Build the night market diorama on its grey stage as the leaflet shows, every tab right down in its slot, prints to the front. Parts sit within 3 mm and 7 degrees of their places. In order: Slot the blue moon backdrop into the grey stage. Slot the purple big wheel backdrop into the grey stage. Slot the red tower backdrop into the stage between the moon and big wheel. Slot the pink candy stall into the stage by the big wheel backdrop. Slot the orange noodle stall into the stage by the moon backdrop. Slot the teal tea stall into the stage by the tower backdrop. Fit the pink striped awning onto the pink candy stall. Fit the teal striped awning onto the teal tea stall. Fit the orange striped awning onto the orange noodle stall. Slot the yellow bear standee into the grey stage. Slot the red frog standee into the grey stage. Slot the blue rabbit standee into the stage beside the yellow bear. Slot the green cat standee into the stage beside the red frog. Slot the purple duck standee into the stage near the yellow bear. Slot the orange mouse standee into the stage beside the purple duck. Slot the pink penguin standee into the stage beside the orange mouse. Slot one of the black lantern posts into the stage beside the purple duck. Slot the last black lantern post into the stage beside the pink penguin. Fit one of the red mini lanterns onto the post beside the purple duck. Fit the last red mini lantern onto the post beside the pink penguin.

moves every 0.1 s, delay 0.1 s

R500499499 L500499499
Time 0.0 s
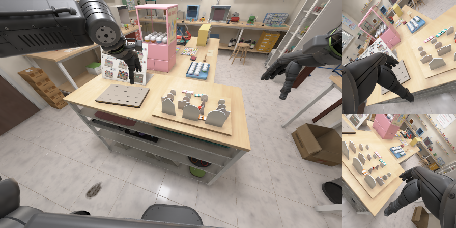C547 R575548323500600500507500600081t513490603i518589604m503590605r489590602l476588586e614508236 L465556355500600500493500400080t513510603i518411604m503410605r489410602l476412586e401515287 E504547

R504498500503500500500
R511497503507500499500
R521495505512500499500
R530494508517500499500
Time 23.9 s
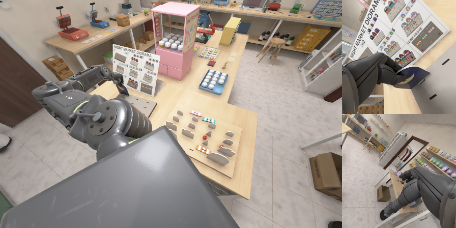C554 R637541217532592521577461550081t513490603i518589604m503590605r489590602l476588586e576531130 L411632411485598511462504407000t514468605i521456606m506456606r492465550l482466545e410568315 E557554

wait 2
L500500499
L500502499
L500503499
L500504499
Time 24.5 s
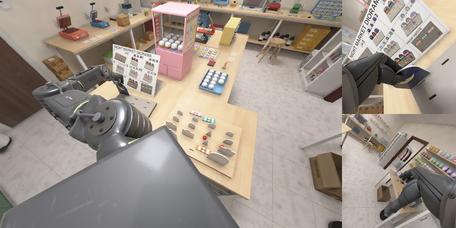C554 R637541217532592521577461550081t513490603i518589604m503590605r489590602l476588586e576531130 L411633411485598511462504407000t514468605i521456606m506456606r492465550l482466545e410568315 E557554

L500505499
L500506499
L500506499
L500506499
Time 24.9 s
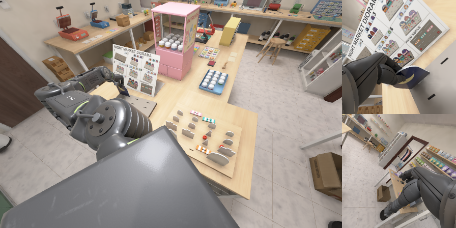C554 R637541217532592521577461550081t513490603i518589604m503590605r489590602l476588586e576531130 L411635411485598511462504407000t514468605i521456606m506456606r492465550l482466545e410569315 E557554

L500505499
L500504499t500489497i499505499m499505499
hold
hold
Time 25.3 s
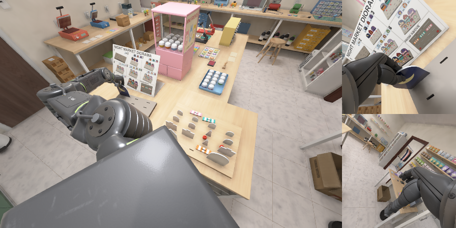C554 R637541217532592521577461550081t513490603i518589604m503590605r489590602l476588586e576531130 L411636411485598511462504407000t513468605i521455606m506456607r492465550l482466545e410570316 E557554

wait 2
L500501500499500500500t501495498i499502499m499502498
L500500500t500501500i499500500m500501500
Li500499500m500499500
L499499500t500501500i500498500m500498500
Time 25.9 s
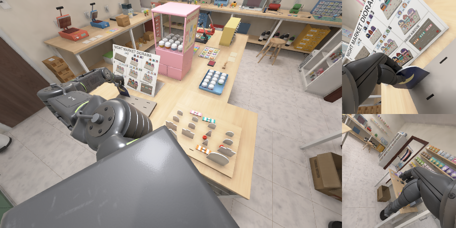C554 R637541217532592521577461550081t513490603i518589604m503590605r489590602l476588586e576531130 L411636411485598510462504407001t513469606i521455606m506455607r492465550l482466545e411570316 E557554

L499497499t500502500i500497500m500497500
L500495499t500503500i500497500m500497500
L500487499t500506499i500492500m500492499r500500502l500500501
L500478499t500510499i499489499m500489499r500501504l500501503
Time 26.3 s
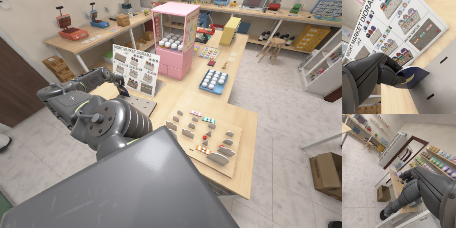C554 R637541217532592521577461550081t513490603i518589604m503590605r489590602l476588586e576531130 L411635411485598510462504407007t513472606i521452606m506452607r492465550l482466545e410569316 E557554

L502470498500502500500t500510499i499487499m500488499l500501503
L504467495500504500500i500492499l500501503
L511471490500508500500i500496500r500500502
L519478482500513499500t500501500
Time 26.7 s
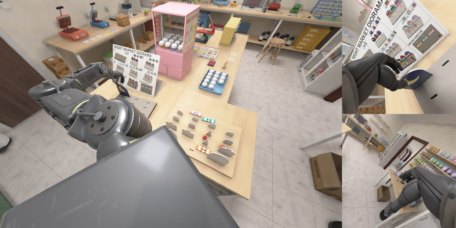C554 R637541217532592521577461550081t513490603i518589604m503590605r489590602l476588586e576531130 L411626410485598510460504408029t513482605i520439605m506440605r492466554l482467548e408565313 E557554

L535487469500523499500l500500501
L549493457500532498500l500500501
L560496448499539497500e491515469
L565498443498542497500
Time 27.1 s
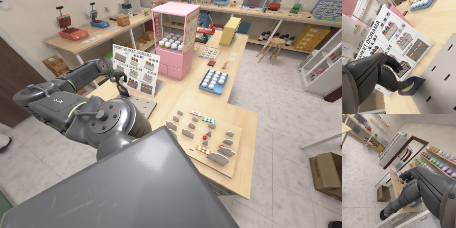C554 R637541217532592521577461550081t513490603i518589604m503590605r489590602l476588586e576531130 L423622401489598514438504422031t513482605i520439605m506439605r492466555l482467549e404566304 E557554

L567498442498544497500
L568499442498544497500
L568499442497545497500
L568499442497545497500
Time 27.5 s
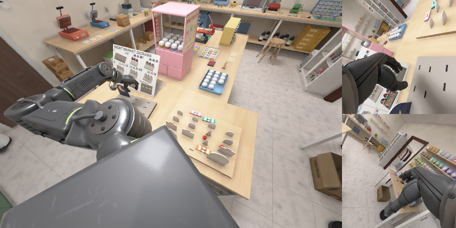C554 R637541217532592521577461550081t513490603i518589604m503590605r489590602l476588586e576531130 L445622383498599516409504459031t513482605i520439605m506439605r492466555l482467550e403569298 E557554

L568499442496545497500e503505507
L568499441496545498500e505504514
L569499441496544498500e508502523
L569499442496544499500e511498532
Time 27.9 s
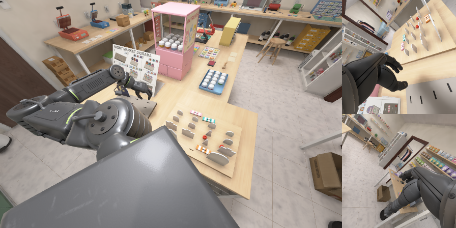C554 R637541217532592521577461550081t513490603i518589604m503590605r489590602l476588586e576531130 L467621364506599512400505507031t513482605i520439605m506439605r492466555l482467550e404570302 E557554

L569499442496544499500e517496542
L568499442496545500500e522492551
L568499442497545500500e532485562
L568498443497545500500e545471574
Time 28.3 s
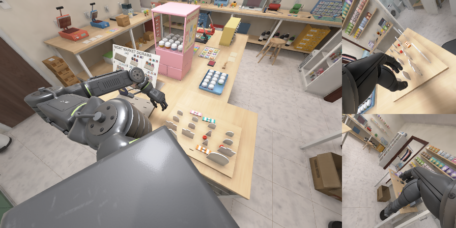C554 R637541217532592521577461550081t513490603i518589604m503590605r489590602l476588586e576531130 L490621346510599504415506553031t513482605i520439605m506439605r492466555l482467550e411567317 E557554

L568498443497544501500e563460582
L568499441496544501500
L569500440496544501500
L569500439497544501500
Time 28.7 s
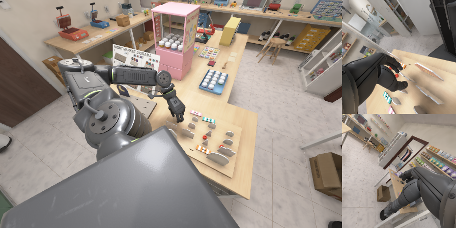C554 R637541217533592521577461550081t513490603i518589604m503590605r489590602l476588586e576531130 L512621328508600497450507587031t513482605i520439605m506439605r492466555l482467550e434555343 E557554

L569499440498544501500
L569499440498544501500
L569499439498544502500
L569499439499543502500e633499489
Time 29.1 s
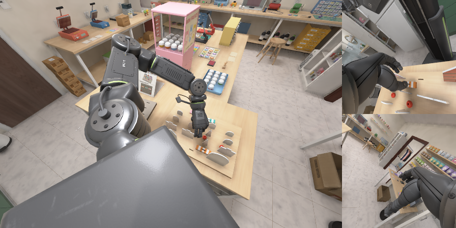C554 R637541217532592521577462550081t513490603i518589604m503590605r489590602l476588586e576531130 L533621309502600492497508600031t513482605i520439605m506439605r492466555l482467550e475549355 E557554

L563502443499539501500e620504475
L554505450499534501500e600507468
L537509465499524500500
L521511479499515500500
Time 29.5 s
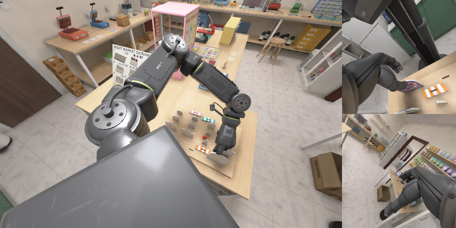C554 R637541217532592521578462550081t513490603i518589604m503590605r489590602l476588586e575532130 L552622292496600491538510592031t513482605i520439605m506439605r492466555l482467550e509551347 E557554

L509510490500507499500
L503507496500504499500
L501504499
hold
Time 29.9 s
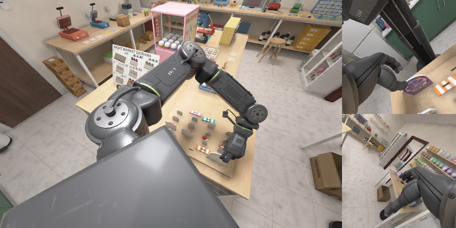C554 R637541217532592521577461550081t513490603i518589604m503590605r489590602l476588586e575532130 L556624289495599491547510588031t513482605i520439605m506439605r492466555l482467550e514553345 E557554

L500501500
hold
hold
hold
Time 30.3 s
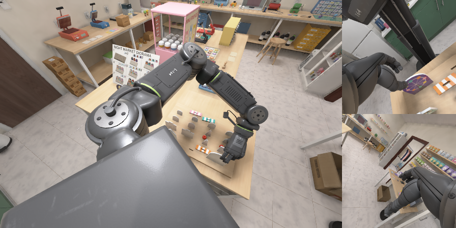C554 R637541217532592521577461550081t513490603i518589604m503590605r489590602l476588586e575532130 L557625289495600491548510587031t513482605i520439605m506439605r492466555l482467550e514554344 E557554

hold
L498500500
L497500501
hold
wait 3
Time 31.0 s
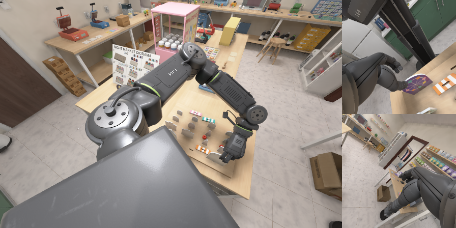C554 R637541217532592521577461550081t513490603i518589604m503590605r489590602l476588586e575532130 L556625289495600491548510587031t513482605i520439605m506439605r492466555l482467550e514554344 E557554

L499505501t500497500i500503500m500503500
L499511501t500495500i500505500m500505500
L499519501t500495500i500506500m500505500
L498525500t500495500i500506500m500506500
L498526500t500496500i500506500m500506500e506514495
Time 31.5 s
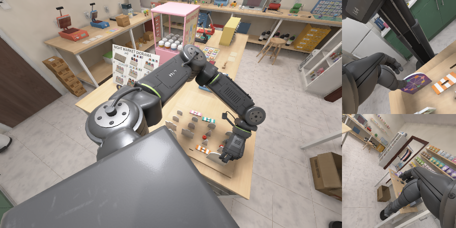C554 R637541217532592521577461550081t513490603i518589604m503590605r489590602l476588586e575532130 L557629289495599491548510587021t513478605i520444606m506444605r492466555l482467550e515557344 E557554

L498523500t500496500i500506500m500506500
L498516500t500496500i500506500m500506500
L499509500t500495500i500506500m500506500
L499504500t500495500i500506500m500506500
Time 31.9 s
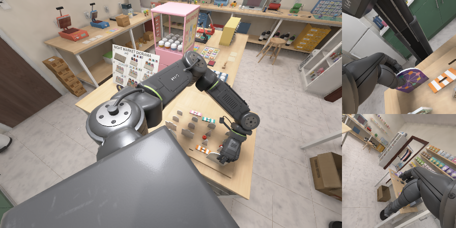C554 R637541217532592521577461550081t513490603i518589604m503590605r489590602l476588586e575532130 L556636289495599491548510587009t513473605i520451606m506451606r492466555l482467550e516560343 E557554

Lt500495500i500506500m500506500
L499498500t500495500
L499496500t500497499i499503499m499502499
L498492501t500493497i499504498m499503497r500500498l500500499
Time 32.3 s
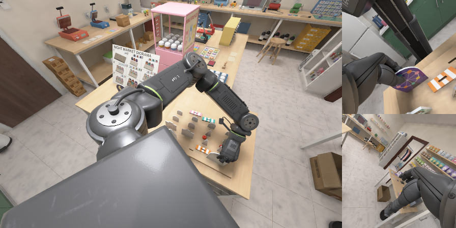C554 R637541217532592521577461550081t513490603i518589604m503590605r489590602l476588586e575532130 L557637289495600491548510587001t513470605i521456606m506456606r492466555l482467550e516560343 E557554

L498489501i499503498l501500498
L498486500t501491497i499504498m500505498r500500497
L499484500t501492498l501500498
L499483500
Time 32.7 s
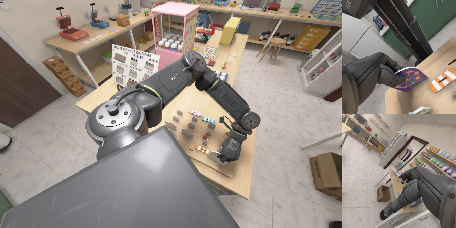C554 R637541217532592521577461550081t513490603i518589604m503590605r489590602l476588586e575532130 L556633289495600491548510587000t513469604i520456605m506456605r492466553l483467548e515558344 E557554

L499484500i499505499r500500498l500500498
L499486500e498490502
L499490500
L498493500
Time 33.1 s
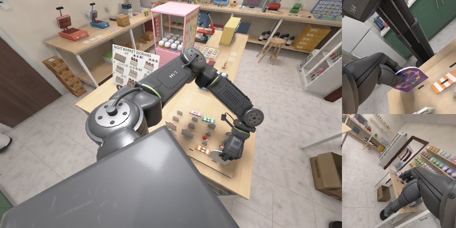C554 R637541217532592521577461550081t513490603i518589604m503590605r489590602l476588586e575532130 L557628289496600491548510587000t513470605i520457606m506457606r492466551l482467546e514555344 E557554

Li499504499r499499499l500499499
hold
hold
hold
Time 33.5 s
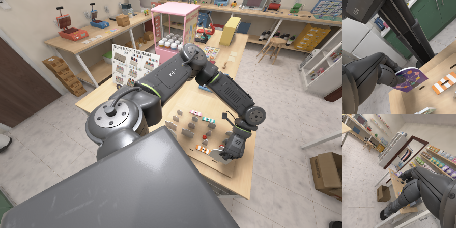C554 R637541217532592521577461550081t513490603i518589604m503590605r489590602l476588586e575531130 L556627289495600491548510587000t513470605i521458606m506457606r491465550l482466545e514554344 E557554

L499490501500497500500
L498479501500495500500
L495467504500491500500e484481509
L491460508500488500500e475477513
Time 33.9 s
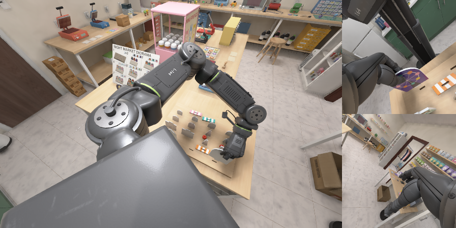C554 R637541217532592521577461550081t513490603i518589604m503590605r489590602l476588586e575531130 L556625289495600491546510588000t513470605i521458606m506457606r491465550l482466545e513553345 E557554

L481458518500481500500e457476519
L472462528500473500500e437479523
L462471539500466500500e417484523
L455481545500461500500e402493518
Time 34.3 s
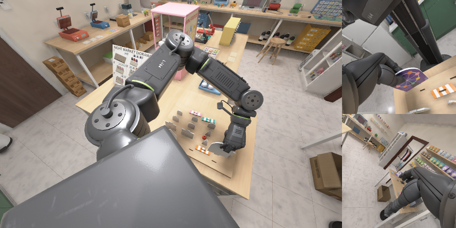C554 R637542217532592521577461550081t513490603i518589604m503590605r489590602l476588586e575532130 L550611296498600491523509597000t513470605i521458606m506457606r491465550l482466545e493545353 E557554

L452491548500458500500e395503509
L450498548499457500500e394512497
L451502548499456500500e394519486
L451504547499456501500
